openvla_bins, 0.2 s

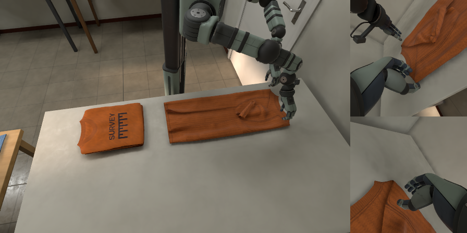R 581 -16 1005, 3 54 84, 28 81 -52, 33, tips 13 17 105, 18 62 105, 4 62 105, -10 63 102. L 560 -206 1133, 0 54 84, -28 -81 52, 33, tips 13 -16 104, 17 -62 105, 4 -63 105, -11 -63 102. Base. Camera 1701, -2 -54 -84

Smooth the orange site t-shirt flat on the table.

143 130 126 127 135 137 105 128 128 128 128 128 128 128 128 128 128 128 128 137 140 119 128 135 136 107 128 128 128 128 128 128 128 128 128 128 128 128 128 128 128
